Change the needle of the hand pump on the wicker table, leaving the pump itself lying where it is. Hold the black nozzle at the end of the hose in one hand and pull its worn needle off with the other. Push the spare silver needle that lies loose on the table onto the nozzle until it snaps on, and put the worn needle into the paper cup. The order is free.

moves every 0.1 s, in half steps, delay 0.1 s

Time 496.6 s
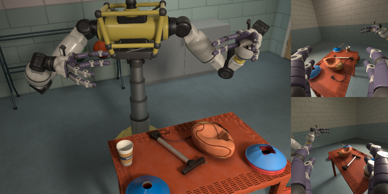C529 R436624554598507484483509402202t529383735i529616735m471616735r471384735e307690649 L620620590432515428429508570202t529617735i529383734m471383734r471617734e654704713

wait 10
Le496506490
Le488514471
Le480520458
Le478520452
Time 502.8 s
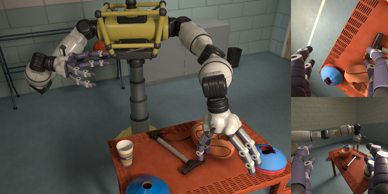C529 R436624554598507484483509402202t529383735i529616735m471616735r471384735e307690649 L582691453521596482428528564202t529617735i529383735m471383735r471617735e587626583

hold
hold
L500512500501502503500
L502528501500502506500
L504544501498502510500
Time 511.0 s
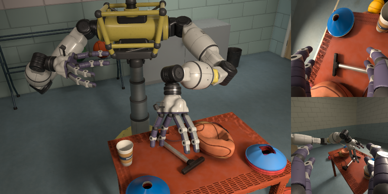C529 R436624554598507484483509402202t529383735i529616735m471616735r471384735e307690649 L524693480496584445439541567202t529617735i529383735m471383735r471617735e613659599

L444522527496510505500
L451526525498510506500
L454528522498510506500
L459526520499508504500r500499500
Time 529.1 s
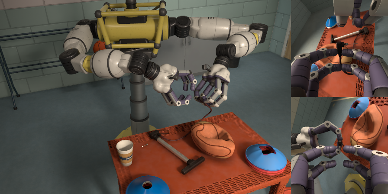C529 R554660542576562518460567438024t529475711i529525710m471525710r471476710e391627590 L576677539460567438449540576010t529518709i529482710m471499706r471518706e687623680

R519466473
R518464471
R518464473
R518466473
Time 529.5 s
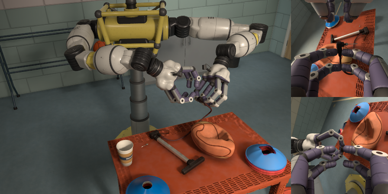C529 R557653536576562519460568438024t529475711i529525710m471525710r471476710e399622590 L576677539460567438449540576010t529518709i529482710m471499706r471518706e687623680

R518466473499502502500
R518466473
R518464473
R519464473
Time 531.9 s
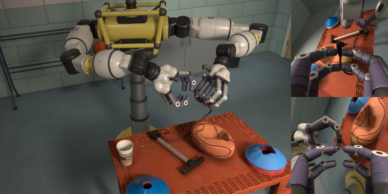C529 R553664546573564523459568439024t529475711i529525710m471525710r471476710e392627590 L576677539460567438449540576010t529518709i529482710m471499706r471518706e687623680

R536534512501500503500
R529526509
R521518506
R517514507
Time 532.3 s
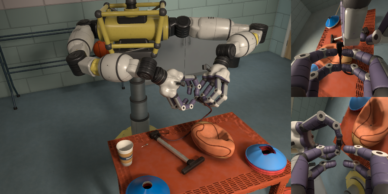C529 R560671549572565524458568440024t529475711i529525710m471525710r471476710e399630591 L575677538460567438449540576010t529518709i529482710m471499706r471518706e687623680

R515512506
R508508501
hold
hold
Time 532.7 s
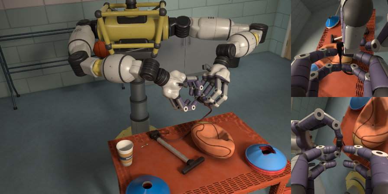C529 R562673549572565524458568440024t529475711i529525710m471525710r471476710e402631591 L576677539460567438449540576010t529518709i529482710m471499706r471518706e687623680

hold
Rt500507500i500495500m500495500r500505500
hold
Ri500495500m500495500r500505500
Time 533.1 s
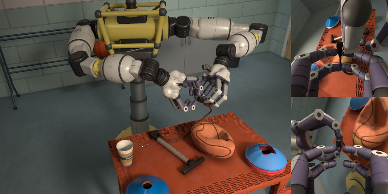C529 R562673549572565523458568440019t529479711i529523710m471523710r471478711e402631591 L575677539460567438449540576010t529518709i529482710m471499706r471518706e687623680

Rt500503500i500495500m500495500r500505500
Rt500503500i500495500m500495500r500505500
Rt500503500i500495500m500495500r500505500
Rt500499499i500495500m500495500r500505500
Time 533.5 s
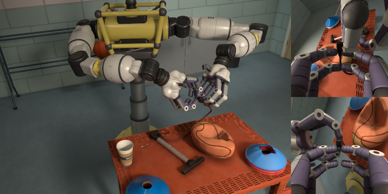C529 R562673549572565523458568440008t529483711i529517710m471517710r471484710e402631591 L576677539460567438449540576010t529518709i529482710m471499706r471518706e687623680

R500500500i500499500m500495500r500505500 Lt500479488i500533480m500526483r500473485
Ri500501500m500495500r500505500
Rt500504498i500494497m500496497r500504497
Rt500512494i500482490m500485490r500515490
Rt500519489i500471482m500474482r500526482
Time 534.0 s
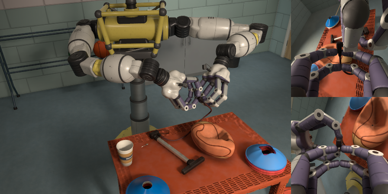C529 R562673549572565523458568440007t529483710i529515711m471511711r471489711e402631591 L575677539459567438449540576010t529518709i529482710m471499707r471518707e687623680

R499500502t500520487i500469479m500472480r500528480 Li500532480m500524483r500473485
R495502507t500520488i500469479m500471481r500529481 Lt500483490i500528484m500520487r500478488
R491504511 Lt500486493i500523488m500516491r500482492
R487506516 Lt500486493i500522488m500515491r500483492
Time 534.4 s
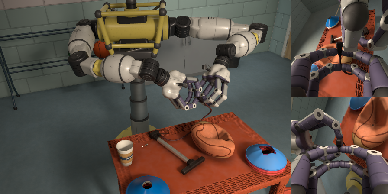C529 R562673550572565523458568440001t529486709i529513709m471509708r471491708e401632591 L575677539459567438449540576010t529518710i529482710m471499707r471518707e687623680

R486508518 Lt500484491i500524486m500518488r500480489
R485508520 Lt500481489i500527484m500521486r500477487
R483510521 Lt500478487i500528482m500524483r500474485
R482510523 L510498491t500475485i500531479m500526480r500471482
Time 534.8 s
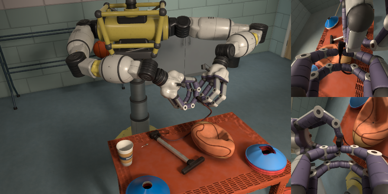C529 R561674552572565523458568440001t530486709i529513710m471509708r471491708e398633591 L574677540459567438450540577010t529520711i529485710m471499708r471518708e687623680

R484508517
R489504517
R490506515 Lt501477486m500526481r500472483
hold
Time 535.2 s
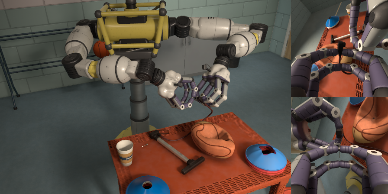C529 R557676556572565523458568440001t530486710i529512709m471509708r471491708e392634591 L575677538459567438449540576010t529519711i529484710m471499707r471517708e687623679

hold
hold
R500500500
hold
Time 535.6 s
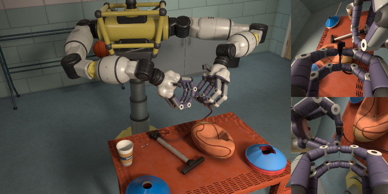C529 R557676557572565523458568440001t530486710i529512709m471509708r471491708e391635591 L576677538460567438449540576010t530519711i529484710m471499707r471517708e687623680

R494494500
R486484498
R470466494e474478496
R450446491e459468494
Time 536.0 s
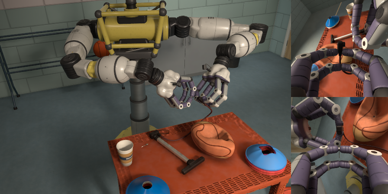C529 R555675557572565523458568440001t530486710i529512709m471509708r471491708e390634591 L575677538459567438449540576010t530519711i529484710m471499707r471517708e687623680

R433438479497496503500e455458495
R422450464489490511500
R420468446482486517500
R425490435478482521500
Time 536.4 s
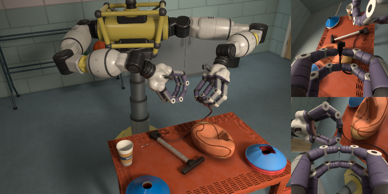C529 R543664553570568522458564436001t530486710i529512709m471509708r471491708e381626590 L575677538459567438449540576010t530519711i529484710m471499707r471517708e687623680

R428502432478480523500t500520486i500470480
R430504428475480524500
R431506431474482526500
R429504430472484526500
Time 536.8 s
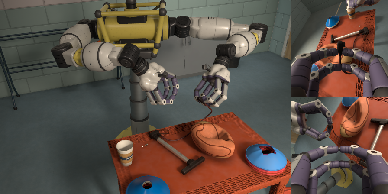C529 R527664540558580518460547422001t530486709i529512709m471509708r471491708e382616589 L575677538460567438449540576010t530519711i529484710m471499707r471517708e687623680

R431504431472484526500
R429506430472482526500
R431506431472482526500
R430506433472484526500
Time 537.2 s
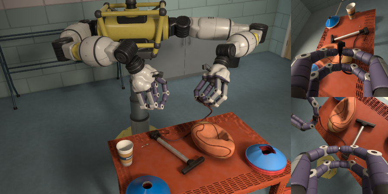C529 R512665525543590509465526410001t530486709i529512709m471509708r471491708e384607589 L575677538460567438449540576010t530519711i529484710m471499707r471517708e687623679

R429506430472484526500
R428506432472484526500
R429506430472482526500
R428508432471482525500
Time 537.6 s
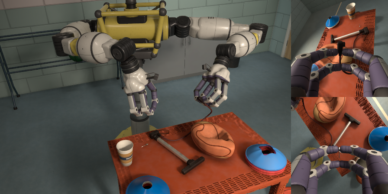C529 R497667511527596496474504403001t530486709i529512709m471509708r471491708e385601590 L575677538460567438449540576010t530519711i529484710m471499707r471517708e687623680

R430510433473484524500
R429518435474486522500
R435530441480488518500 Li501533478
R440542452487492512500
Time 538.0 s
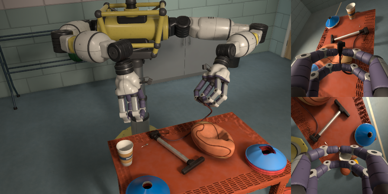C529 R482669496514597482487483402001t530486709i529512709m471509708r471491708e383597590 L575677538460567438449540576010t530519711i529484710m471499707r471517708e687623680

R449552462493496508500
R456558469 Li501532478
R467556476497500501500 Li501532478
R473542481 Li501533478
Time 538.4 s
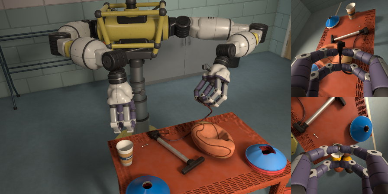C529 R471679488509597477492477403001t530486709i529512709m471509708r471491708e379601590 L575677538460567438449540576010t530519711i529484710m471499707r471517708e687623680

R483526489 Li501533478
R493512497 Li501533478
Li501533478
Li501533478
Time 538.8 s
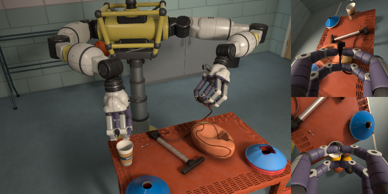C529 R467685485509597476492477403001t530486709i529512709m471509708r471491708e377605590 L575677538460567438449540576010t530519711i529484710m471499707r471517708e687623680

Li502533478
R498504499 Li502533478
R496512500 Li502533478
R492522503 Li502533478
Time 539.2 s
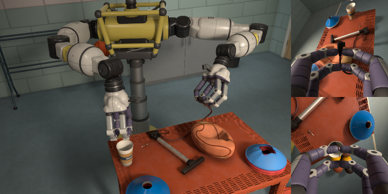C529 R467685485509597476492476403001t530486709i529512709m471509708r471491708e377605590 L575677538460567438449540576010t530519711i529484710m471499707r471517708e687623680

R490530504 Li502533478
R490532504 Li502533478
R492528503 Li502533478
R494520504 Li502533478
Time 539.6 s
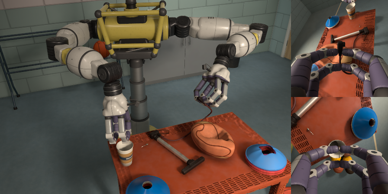C529 R465691486509597476492476403001t530486709i529512709m471509708r471491708e374607590 L575677538459567438449540576010t530519711i529484710m471499707r471517708e687623680

Li502533478
Li502533478
Li502533478
R500500500 Li502533478
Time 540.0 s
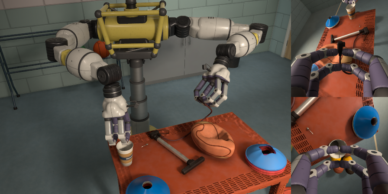C529 R464693486509597476492476403001t530486709i529512709m471509708r471491708e373608590 L575677538460567438449540576010t530519711i529484710m471499707r471517708e687623680

Rt500512493i500482491m500484491r500517491 Li502533477
Rt500501499i500497499m500498499r500502499 Li502533477
Rt500498500i500501500m500501500r500499500 Li502533478
Rt500496499i500503499m500503499r500497499 Li502533478
Rt500492500i500509500m500510500r500490500 Li502533478
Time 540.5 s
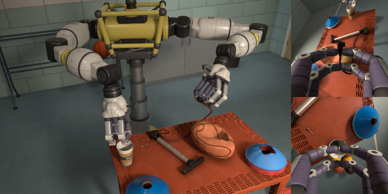C529 R464693486509597476492476403004t530484710i529513710m471511709r471489709e373608590 L575677538460567438449540576010t530519711i529484710m471499707r471517708e687623680

Rt500489501i500512500m500512501r500488501 Li502533477
Rt500493501i500510501r500489502 Li502533477
Rt500499500i500504500m500506501 Li502533478
Ri500501501m500503501 Li502533478
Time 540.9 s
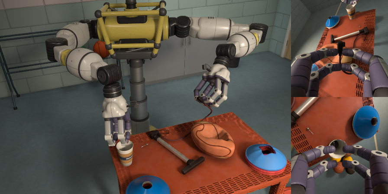C529 R464693486509597476492476403026t530473711i529524710m471522709r471478710e373608590 L575677538460567438449540576010t530519711i529484710m471499707r471517708e687623680

Li502533478
Li502533477
Li503533477
Lt499477487i503533477
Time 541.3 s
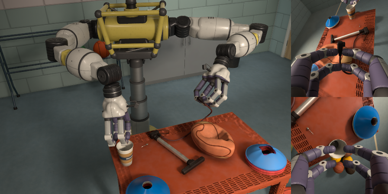C529 R464693486509597476492476403025t530475710i529525711m471525710r471476710e373608590 L575677538460567438449540576010t530519711i529484710m471499707r471517708e687623680

Li503533477
Li503533477
Li503533477
Li503533477
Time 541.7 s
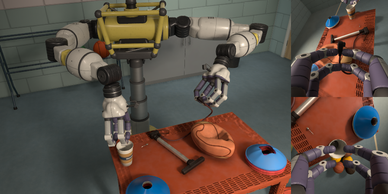C529 R464693486509597476492476403025t530475710i529525711m471525710r471476710e373608590 L575677538460567438449540576010t529519711i529484710m471499707r471517708e687623680

R503492503500498500500 Li503533477
R507478509501494503500 Li503533477
R516464519504488506500 Li503533477
R528456533506480507500 Li503533477
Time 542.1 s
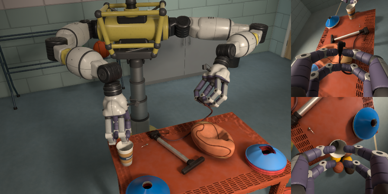C529 R465690487509597476495477403025t530475710i529525711m471525710r471476710e373607590 L575677538460567438449540576010t529519711i529484710m471499707r471517708e687623680

R540468544509474510500 Li503533477
R546486551510470513500 Li502533477
R552502553512468513500 Li502533477
R553508556512466513500 Li502533477
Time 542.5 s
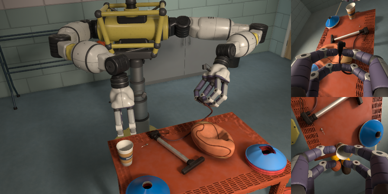C529 R473685497506598483516482403025t530475710i529525711m471525710r471476710e379603590 L575677538460567438449540576010t529519711i529484710m471499707r471517708e687623679

R552512553510468513500 Li502533477
R551516555510468513500 Li502533477
R547534549510470513500 Li502533477
R539550542510472513500 Li502533477
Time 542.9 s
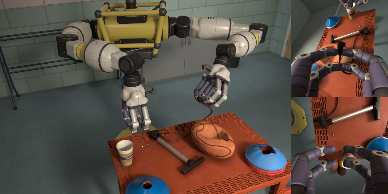C529 R483687508500600490539491408025t530475710i529525711m471525710r471476710e389603590 L575677538460567438449540576010t529519711i529484710m471499707r471517708e687623679

R527566530507478509500 Li502533477
R516570515504486506500 Li502533477
R505572504503492503500 Li502533477
R498572499502496501500 Li502533477
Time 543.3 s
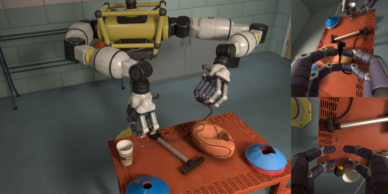C529 R488701514495600495552498415025t530475710i529525711m471525710r471476710e398609590 L575677538460567438449540576010t529519711i529484710m471499707r471517708e687623679

R497570497500496500500 Li502533477
R496568499500496500500 Li502533477
R499556497 Li502533477
R499546497500498500500 Li502533477
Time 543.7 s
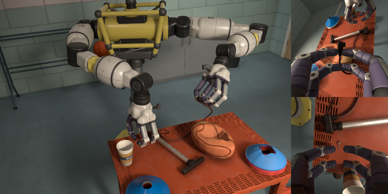C529 R487715513494600496555500416025t530475710i529525711m471525710r471476710e400617590 L575677538460567438449540576010t529519711i529484710m471499707r471517708e687623679

R499524497 Li502533477
Li502533477
Li502533477
Li502533477
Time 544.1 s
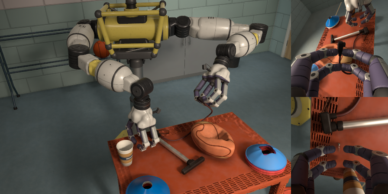C529 R487719513494600496555500417025t530475710i529525711m471525710r471476710e401620590 L575677538460567438449540576010t529519711i529484710m471499707r471517708e687623679

Lt501478487i502533477
R501508503 Li502533477
R501520503 Li502533477
R501528503500502500500 Li502533477
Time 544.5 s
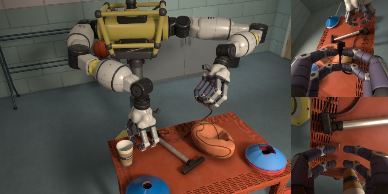C529 R487720513494600496555500417025t530475710i529525711m471525710r471476710e401620590 L575677538460567438449540576010t529519711i529484710m471499707r471517708e687623680

R500528500 Li502533477
R500522500 Li502533477
R497518501 Li502533477
Li502533477
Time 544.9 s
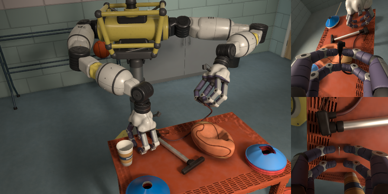C529 R487725513494600496554500416025t530475710i529525710m471525710r471476710e402623590 L575677538460567438449540576010t530519711i529484710m471499707r471517708e687623680

R497508501 Li502533477
Li502533477
R500506500i500500501 Li502533477
Rt500502501i500498501m500498500r500502500 Li502533477
Rt500505501i500496501m500495500r500505500 Li502533477
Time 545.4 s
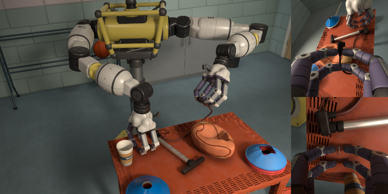C529 R487726513495600496554499416024t530476710i529525710m471525710r471476710e401624590 L575677538460567438449540576010t530519711i529484710m471499707r471517708e687623680

Li502533477
Ri500496500m500495500r500505500 Li502533477
Rt500503500i500496500m500495500r500505500 Li502533477
Ri500496500m500495500r500505500 Li502533477
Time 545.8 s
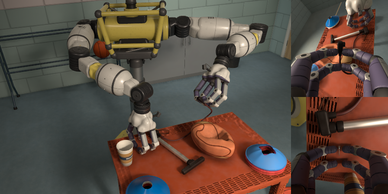C529 R488726513495600496554499416015t530480710i529521710m471520710r471481710e401624590 L575677538460567438449540576010t530519711i529484710m471499707r471517708e687623679

Rt500503501i500496501m500495500r500505500 Li502533477
Rt500503501i500496501m500495500r500505500 Li502533477
Rt500503501i500496501m500495500r500505500 Li502533477
Rt500503500i500496500m500495500r500505500 Li502533477
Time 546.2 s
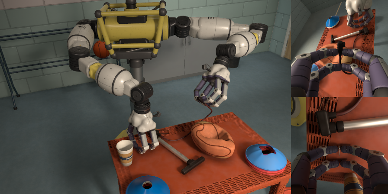C529 R488726514495600496555500416006t530484710i529516710m471514710r471487710e402624590 L575677538460567438449540576010t530519711i529484710m471499707r471517708e687623680

Rt500503500i500496500 Li502533477
Rt500501499i500496498m500496497r500504497 Li502533477
Li503533477
R498498499t500502499i500495498m500495497r500505497 Li503533477
R500486500 Li503533477
R502466501 Li503533477
